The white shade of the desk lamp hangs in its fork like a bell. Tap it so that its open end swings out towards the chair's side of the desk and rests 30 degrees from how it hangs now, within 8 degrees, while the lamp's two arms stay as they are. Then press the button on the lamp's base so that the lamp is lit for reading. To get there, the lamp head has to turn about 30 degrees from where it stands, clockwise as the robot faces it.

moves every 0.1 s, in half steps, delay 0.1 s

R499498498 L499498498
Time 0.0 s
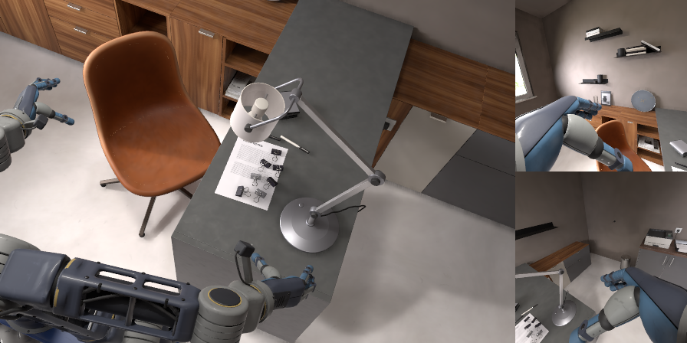C558 R537691322504567574597514482080t513490603i518589604m503590605r489590602e430662305 L418702415559563550545526414081t513510603i518411604m503411605r489410602e401662290

Rt506503501i500503499m500501500
Rt531522501i501508497m500508499r500503499
R500500497t549548489i503521488m500519496r499511496
Rt544570472i504527481m500530487r497524487
Rt511576460i504523481m500529483r496526483
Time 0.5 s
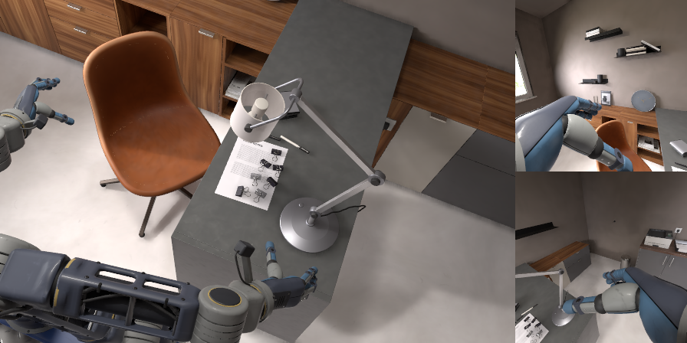C558 R537691322504567574597514482065t560529596i520607595m503608601r488601598e430662305 L418702415559563550545526414081t513510603i518411604m503411605r489410602e401662290

Rt490556468i502514486m500516489
Ri501503497m501508493r499507493
Rt489511494i499499501
Rt495496504i494480516m500484510r500491507
Rt493483510i492451523m499439513r502457517
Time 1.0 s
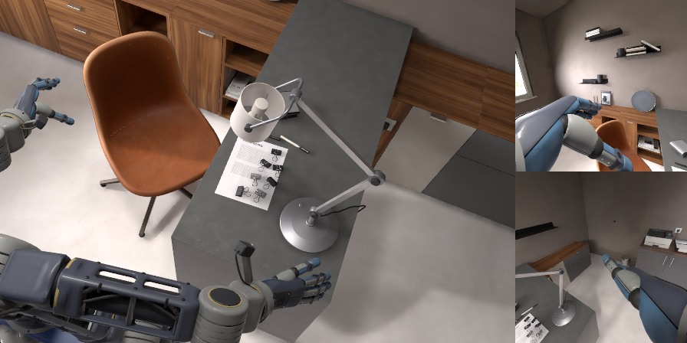C558 R537691322504567574597514482022t550584565i520614589m504623591r486617586e430662305 L418702415559563550545526414081t513510603i518411604m503411605r489410602e401662290

Rt485471510i494432517m501415486r504424498
Rt475463502i497445507m502431463r506427466
Rt476469494m503468461r505457458
Rt483480494i500488498r503488471
Rt491489498i500496499m500499494
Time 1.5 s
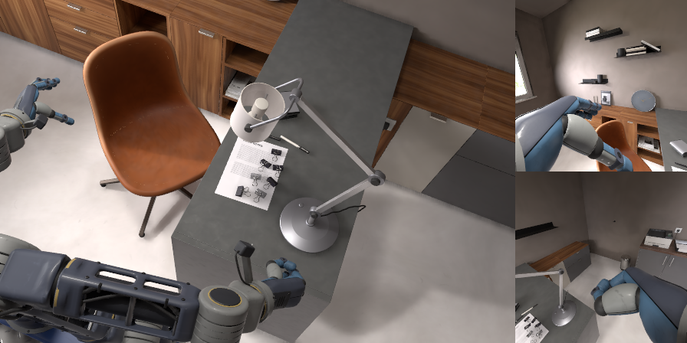C558 R537691322504567574597514482000t525545571i514547606m505537566r492534563e430662305 L418702415559563550545526414081t513510603i518411604m503411605r489410602e401662290

Rt497497499r500500495
R503506510503494500500t499498498i500497499 L510498502500506500500
R509518529507486505500t499499499i501497499 L528498508498516501500
R516534554511478507500t499499499i501497499 L554496520495530504500
R521548579515470508500t499499500i500499500 L577494532495540507500
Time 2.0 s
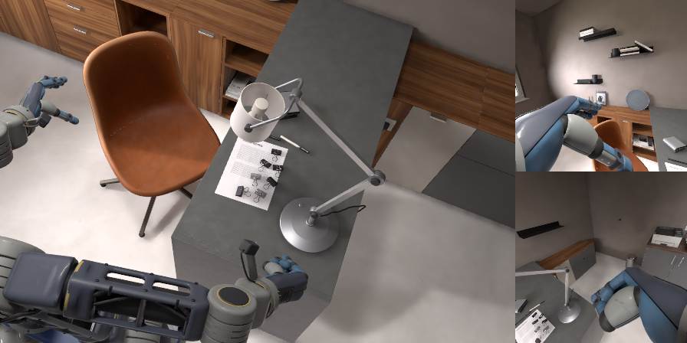C558 R539695329494563577598518493000t519538568i515540605m505537563r492534556e435660302 L425702418564565541533525409081t513510603i518411604m503411605r489410602e400660296

R524554592515468508500 L592496538495544509500
R524554594512470508500 L601496540496544514500
R521554594512472508500 L606498542499540514500
R520554593512476505500 L606500542500536516500
R517554592512478505500 L606500539503532516500
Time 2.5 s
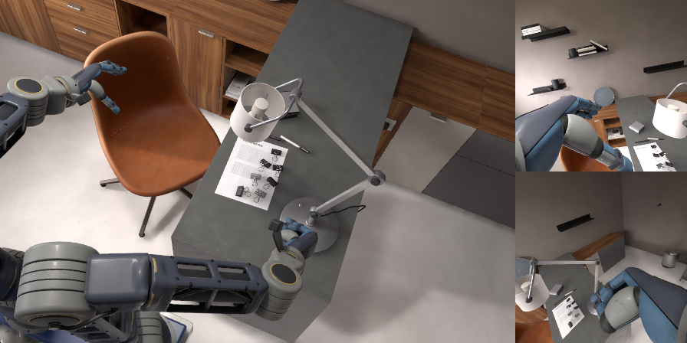C558 R544708353469553579595524521000t518537568i514541605m505537563r492534556e454655299 L450702427566574515496523403081t513510603i518411604m503411605r489410602e402655316

R516556594511480507500 L606500536506528513500
R514556592509480505500 L609500534507524512500
R513556591511482504500 L608498532510522512500
R512556592513484503500 L608498530513522510500
R509556592513484503500 L608496527515520508500
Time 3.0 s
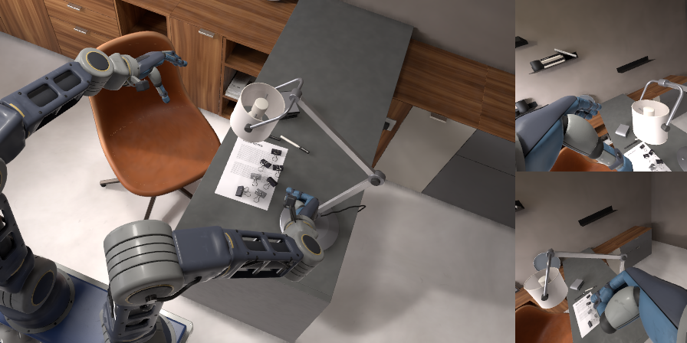C558 R548724380452543576588526541000t518537568i514541605m505537563r492534556e481655308 L480703438557582504468527409081t513510603i518411604m503411605r489410602e409655339

R506558591513486503500e593532545 L608496527516518507500
R506558591514488501500 L610498525518518506500
R509556592514488501500 L609500524519516507500
R506556594516490500500 L607502522522516508500
R504556593517492499500 L609508521522516508500
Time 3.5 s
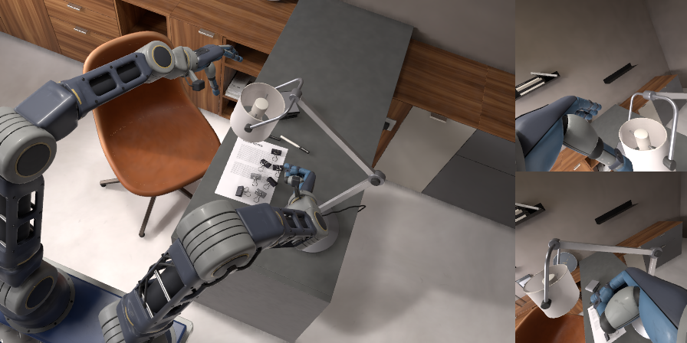C558 R550741407441533574580521556000t518537568i514541605m505537563r492534556e506665322 L511703446551585509450538422081t513510603i518411604m503411605r489410602e422661358

R503558591517494499500 L609512521523516509500
R503558591519496497500 L608516520525516511500
R502558592519496495500 L606522518525514511500
R500554584517498496500 L597522513522512510500
R499546571515502496500 L577520508519510510500
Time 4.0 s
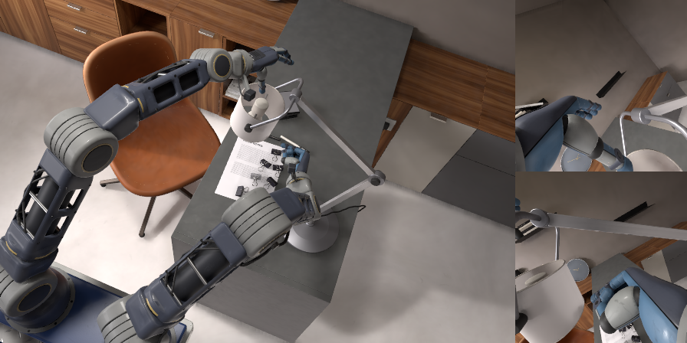C558 R551757433437522575577509563000t518537568i514541605m505537563r492534556e524684339 L542708453544587520435547440081t513510603i518411604m503411605r489410602e443675370

R498534554512502495500 L555514506515508506500
R497524537507502496500 L537510503510506502500
R498512520 L517504502
L504500499
hold
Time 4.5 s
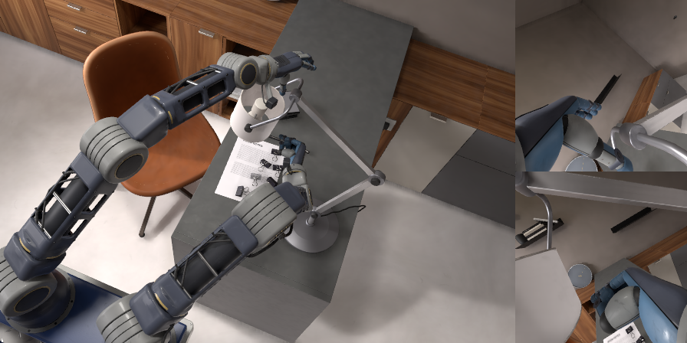C558 R551765445438518577578502562000t518537568i514541605m505537563r492534556e529697349 L554712454542587526430549448081t513510603i518411604m503411605r489410602e455686374

hold
L497498497
L497498497501500502500
hold
R496496495
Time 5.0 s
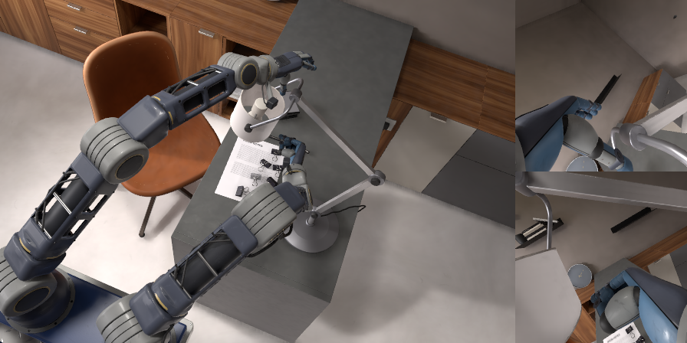C558 R551765445439518577578502562000t518537568i514541605m505537563r492534556e529697349 L554712454541587527430549449081t513510603i518411604m503411605r489410602e456686374

hold
hold
R497496500
R488496502 L506498495
R480494507 L514498491
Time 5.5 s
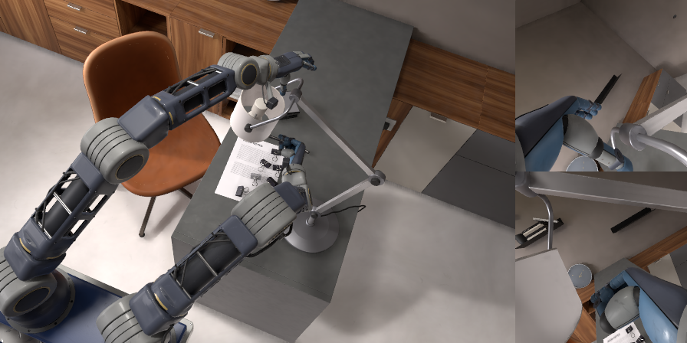C558 R550764445439518577578502562000t518537568i514541605m505537563r492534556e529696349 L554712454541587527430549449081t513510603i518411604m503411605r489410602e456686374

R474492509 L514500491
R471494509 L508498494
R468504511
R465512514 L500496497
R458516515i500499500
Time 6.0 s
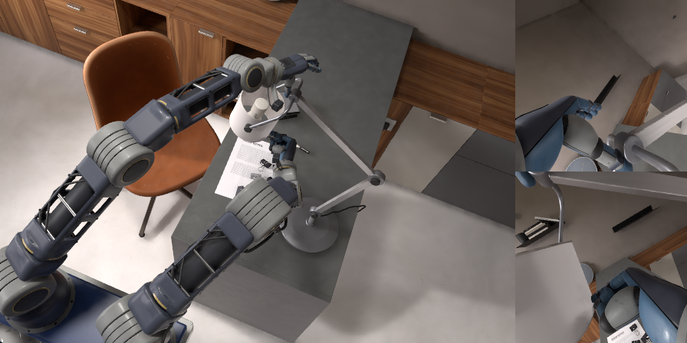C558 R544765448439518577579502562000t518537568i514541605m505537563r492534556e526695351 L557712453541587527430549449081t512511603i518411604m503411605r489410602e458688374

R456516516
R459512516
R463506512 Lt502499501
R475502508i500499500
R487500503 L496498498
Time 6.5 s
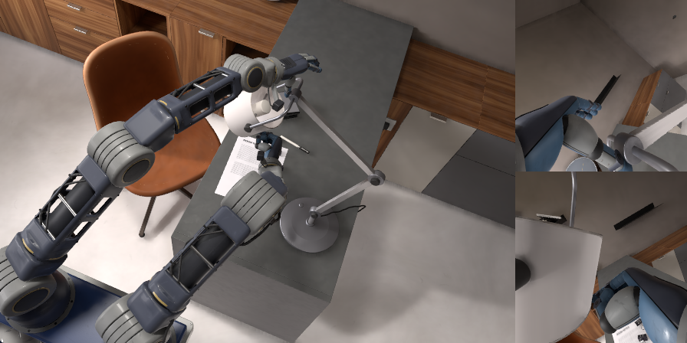C558 R534768451439518577578502562000t518537568i514541605m505537563r492534556e524696355 L557712453541587527429549449081t512511603i518411604m503411605r489410602e458688374

R506506495 L490498501t502499501
R521510488 L484498503t502499501
R519508489 L487498500t501500500
Lt499500500
L496496498
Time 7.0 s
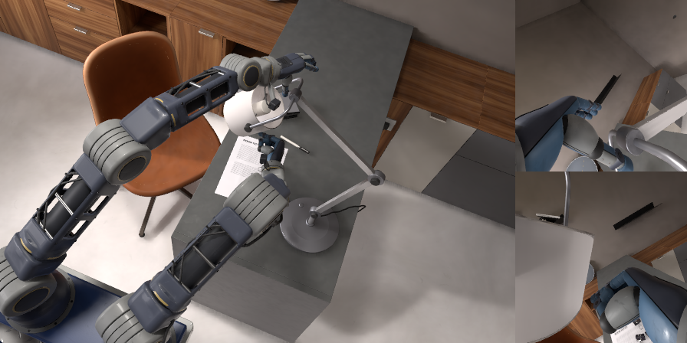C558 R537771450438518577578502562000t518537568i514540605m505537563r492534556e525698355 L555712454541587527430549449081t514510603i518411604m503411605r489410602e457687374

R499496498502500499500
hold
R499498498
hold
hold
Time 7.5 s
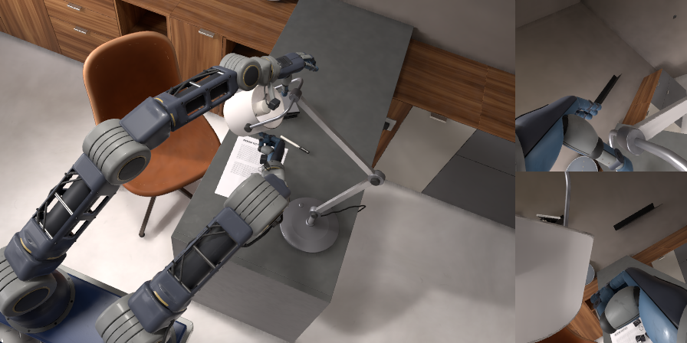C558 R537770450439518577578502562000t518537568i514540605m505537563r492534556e525698355 L555712454541587527430549449081t513510603i518411604m503411605r489410602e457687374

L495496497
hold
hold
hold
R505504496493496504500e508502494 L479482497499502498500
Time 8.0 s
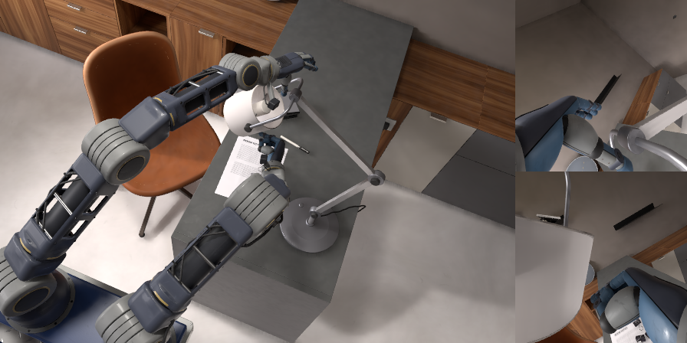C558 R537770450439518577578502562000t518537568i514540605m505537563r492534556e525698355 L554712454541587527430549449081t513510603i518411604m503411605r489410602e456686374

R509512492483492504500 L457464492497502497500
R517520489474490503500 L435440484497502500500
R524530485469488503500 L421428480
R530538483463490500500 L424432480501500502500
R534542482461492494500 L438442482501498502500
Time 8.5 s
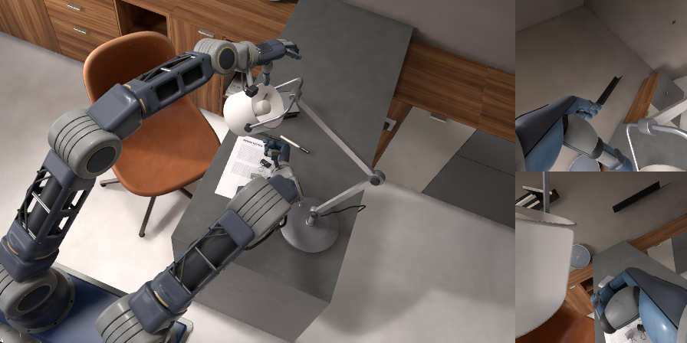C558 R543778447431534564572521566000t518537568i514540605m505537563r492534556e527699354 L538697450542587526429549449081t513510603i518411604m503411605r489410602e442673369

R534546482461494488500 L454456486501498502500
R534554482460496484500 L467472491
R533560483460494476500 L482486494
R531562484460492471500 L495494497
R527560488462490467500
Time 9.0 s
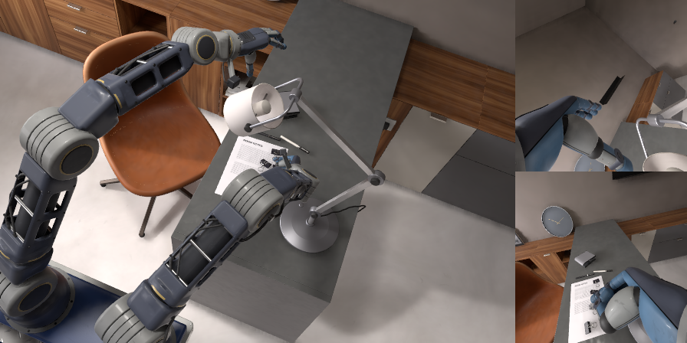C558 R553795442438567541573531560000t518537568i514540605m505537563r492534556e522703362 L530690448541587526429549449081t513510603i518411604m503411605r489410602e437668365

R522560492466488463500
R519558497471488459500
R518558500474486457500
R521558503478484455500
R522560505481482456500
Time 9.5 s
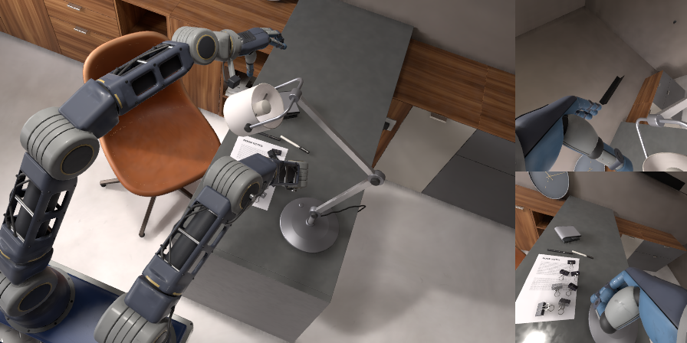C558 R560812441463592515576521562000t518537568i514540605m505537563r492534556e514710373 L530690449541587526429548448081t513510603i518411604m503411605r489410602e437668365

R524562506481482456500
R526564507483484454500
R529572504487484453500
R534578503490486451500
R539586504494490453500
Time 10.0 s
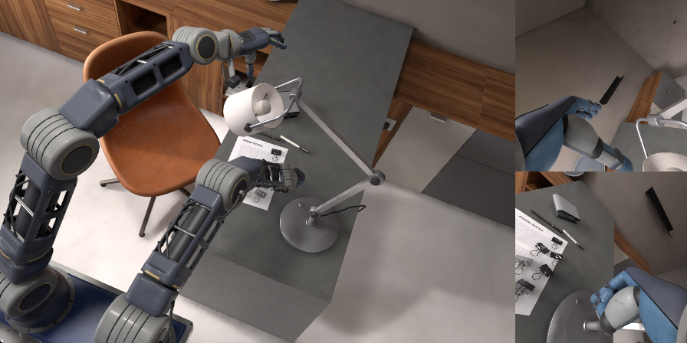C558 R569831442505600497569499572000t518537568i514540605m505537563r492534556e509726381 L530690449541587526429548448081t513510603i518411604m503411605r489410602e437668365

R542594507500492453500
R546598506512496458500
R544596505524498467500
R537576503530500477500
R524554501532500489500
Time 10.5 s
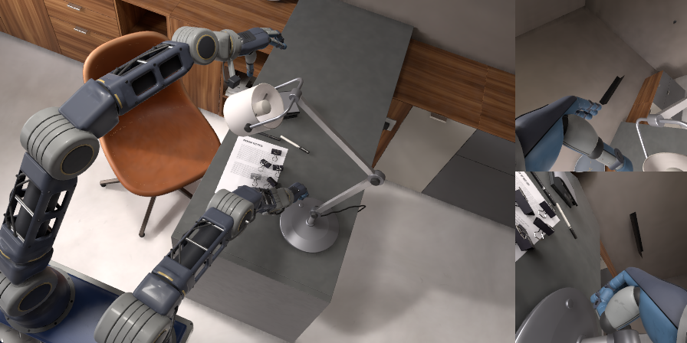C558 R582857444541591506560468574000t518537568i514540605m505537563r492534556e515758379 L530690449541587526429549448081t513510603i518411604m503411605r489410602e437668365

R516532500525500495500
R509518498517500499500 L497498497
R503506497
hold
R499498498
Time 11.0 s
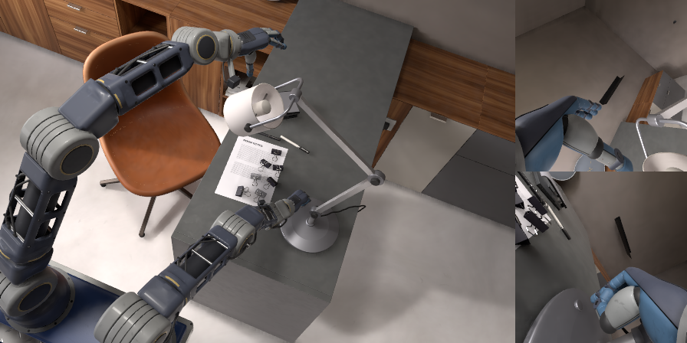C558 R586864445544587521558454567000t518537568i514540605m505537563r492534556e518775372 L530690448541587526429549449081t513510603i518411604m503411605r489410602e437668365

hold
hold
R499506498
R499518498
R499524498
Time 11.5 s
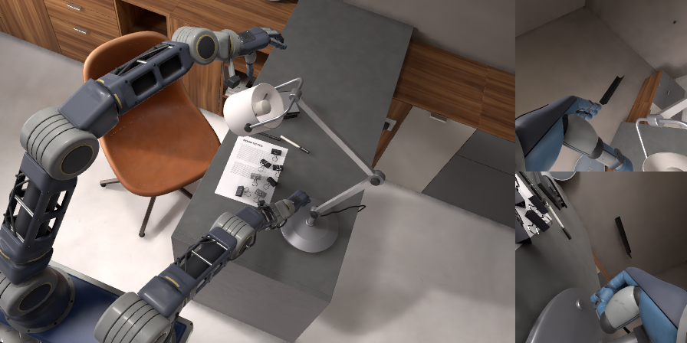C558 R586866445544587521559454567000t518537568i514540605m505537563r492534556e517779371 L530690448541587526429548448081t513510603i518411604m503411605r489410602e437668365

R499520498
R497516497
R497512497
R497508497
hold
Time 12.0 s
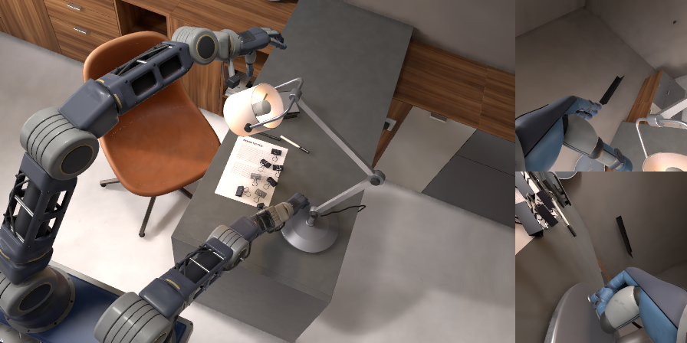C558 R586870445544587521558454567000t518537568i515540604m505537563r492534556e515788367 L530690448541587526429549448081t513510603i518411604m503411605r489410602e437668365

Ri500501500
hold
R496502495
R496486495i500503501
R496468495i499503501
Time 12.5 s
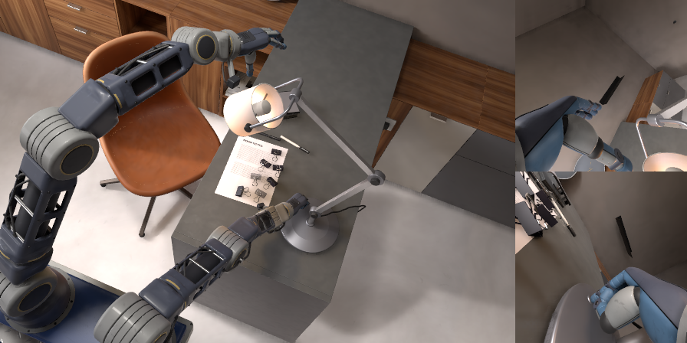C558 R586869445544587521558454567000t518537568i514541605m505537563r492534556e515785368 L530691449541587526429548448081t513510603i518411604m503411605r489410602e437668365

R488464495i500499500
R474472491499502498500
R463472484497502500500
R458468478497502500500
R454462473
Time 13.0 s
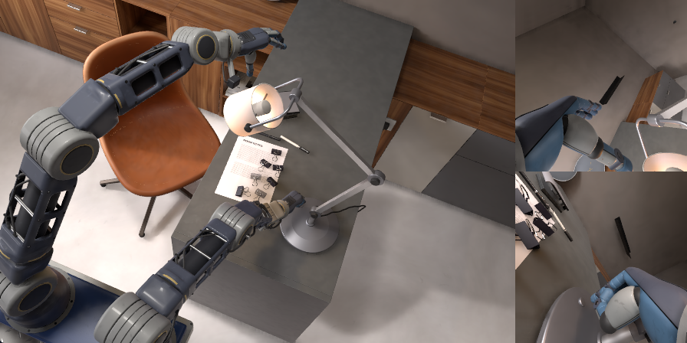C558 R580862442545587520559455567000t518537568i514541605m505537563r492534556e517769375 L530690449541587526429548448081t513510603i518411604m503411605r489410602e437668365

R451458466
R450452459
R450450456
R456454456
R461460460501500502500e505444496
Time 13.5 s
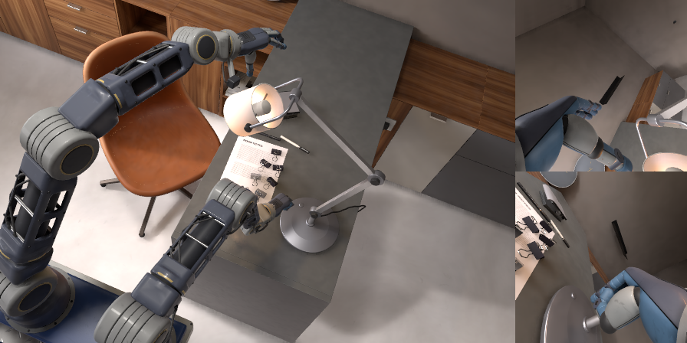C558 R566850432545587519559455567000t518537568i514540605m505537563r492534556e515747380 L530690448541587526429548448081t513510603i518411604m503411605r489410602e437668365

R469468469e505462496
R481476477501498502500
R490488488
hold
hold
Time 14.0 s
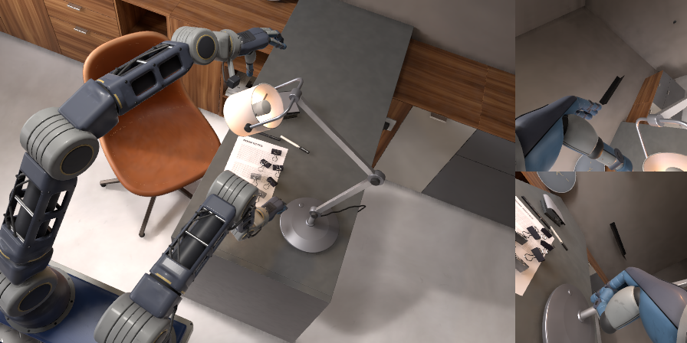C558 R560844426544587521559455567000t518537568i514540605m505537563r492534556e515736380 L530690449541587526429548448081t513510603i518411604m503411605r489410602e437668365

hold
hold
R500498500
hold
hold
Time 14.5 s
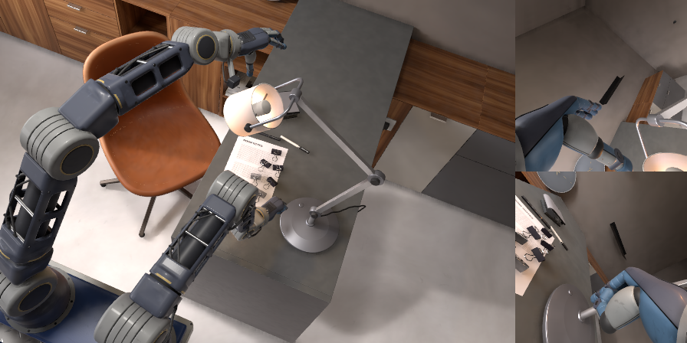C558 R561844426544587521559455567000t518537568i514540605m505537563r492534556e515736380 L530690449541587526429548448081t513510603i518411604m503411605r489410602e437668365

hold
Rt499500501i500502501
Rt499498514i499514503m500501509r500499504
Rt497484532i500527504m499509527r499501521
Rt496460535i501543500m498532540r498523542
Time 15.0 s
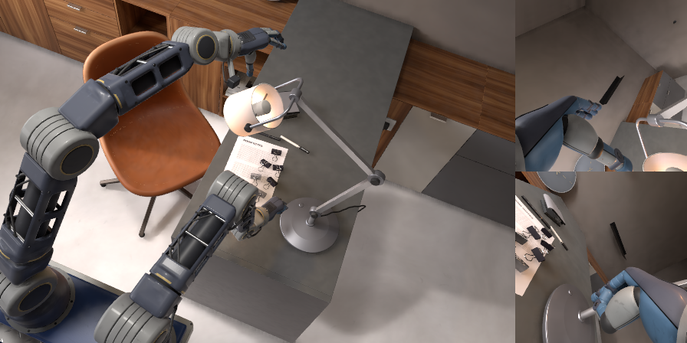C558 R561844426544587521559455567000t517537575i514546606m505536568r492533558e515736380 L530690449541587526429548448081t513510603i518411604m503411605r489410602e437668365

Rt496457522i503535498m498550532r498546542
Rt497466506i504525496m499538517r499554525
Rt499483497m500523502r500534507
Rm500511499r500515499
Rr500507499
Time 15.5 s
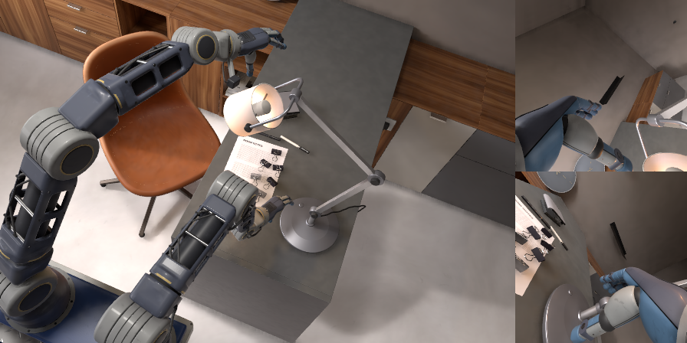C558 R561844426544587521559455567080t513492604i518588605m503583606r490584603e515736380 L530690449541587526429548448081t513510603i518411604m503411605r489410602e437668365

hold
hold
hold
hold
hold
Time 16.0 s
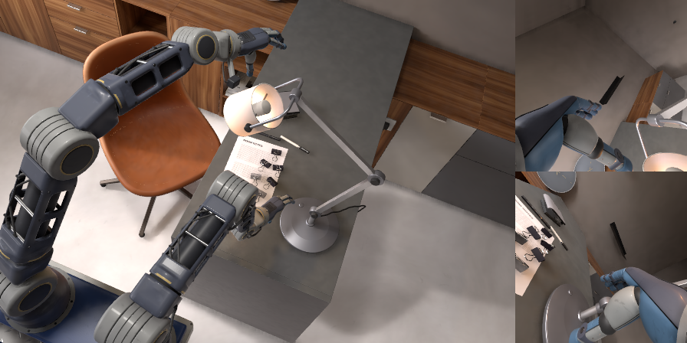C558 R561844426544587521559455567080t513490603i518589604m503589605r490590603e515736380 L530690449541587526429548448081t513510603i518411604m503411605r489410602e437668365

hold
hold
hold
hold
hold
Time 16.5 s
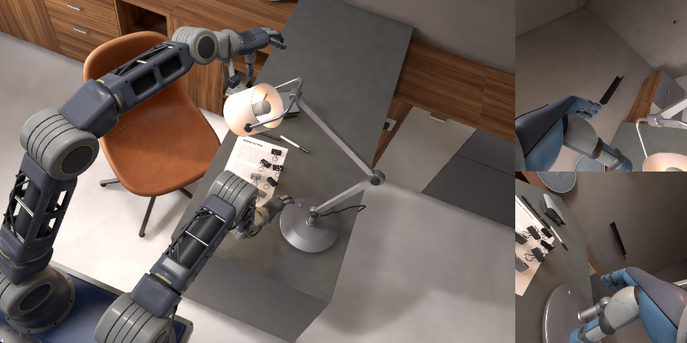C558 R561844426544587521559455567080t513490603i518589604m503589605r490590603e515736380 L530690449541587526429548448081t513510603i518411604m503411605r489410602e437668365

hold
hold
hold
hold
hold
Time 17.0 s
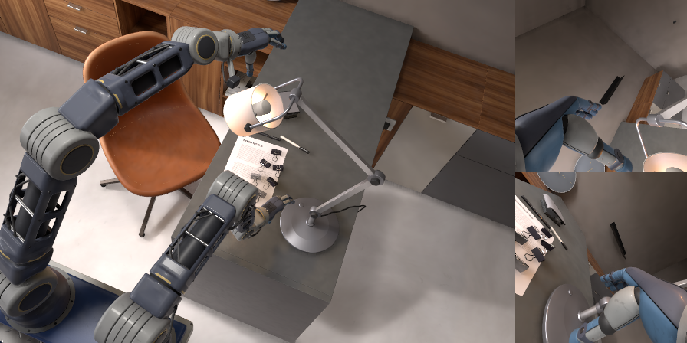C558 R561844426544587521559455567080t513490603i518589604m503589605r490590603e515736380 L530690449541587526429548448081t513510603i518411604m503411605r489410602e437668365

hold
hold
hold
hold
hold
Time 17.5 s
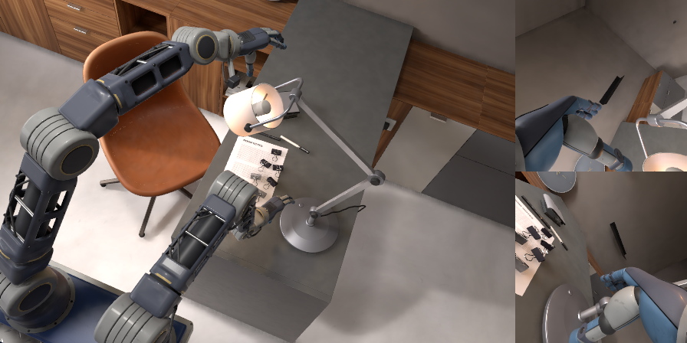C558 R561844426544587521559455567080t513490603i518589604m503589605r490590603e515736380 L530690449541587526429548448081t513510603i518411604m503411605r489410602e437668365

hold
hold
hold
hold
hold
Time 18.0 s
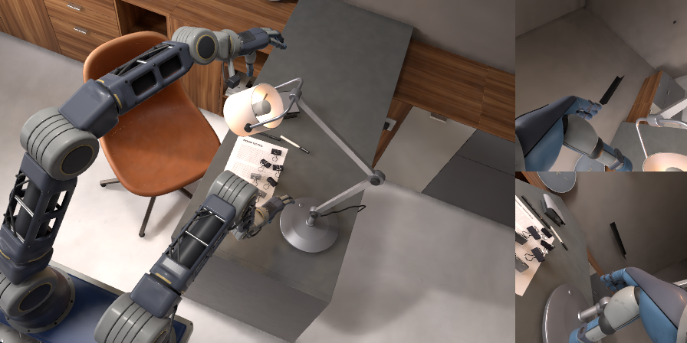C558 R561844426544587521559455567080t513490603i518589604m503589605r490590603e515736380 L530690449541587526429548448081t513510603i518411604m503411605r489410602e437668365

hold
hold
hold
hold
hold
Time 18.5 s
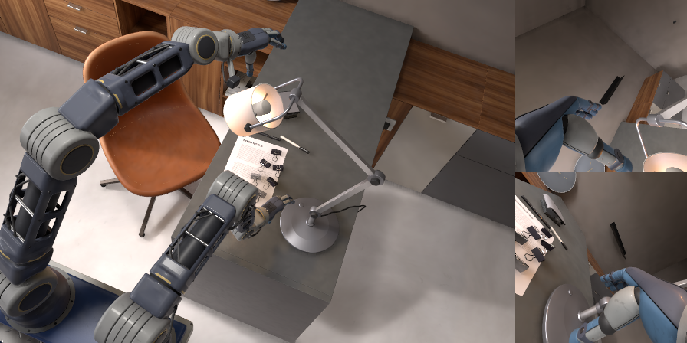C558 R561844426544587521559455567080t513490603i518589604m503589605r490590603e515736380 L530690449541587526429548448081t513510603i518411604m503411605r489410602e437668365

hold
hold
hold
hold
hold
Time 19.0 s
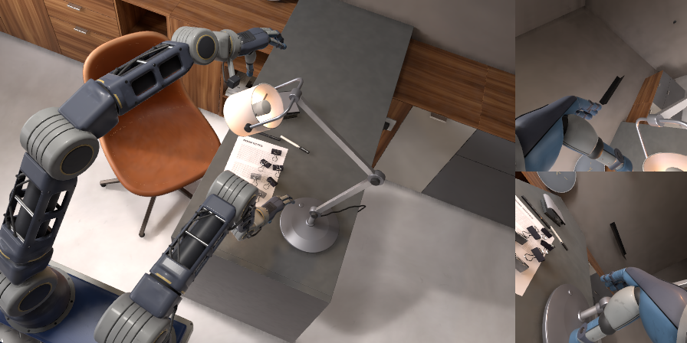C558 R561844426544587521559455567080t513490603i518589604m503589605r490590603e515736380 L530690449541587526429548448081t513510603i518411604m503411605r489410602e437668365

done
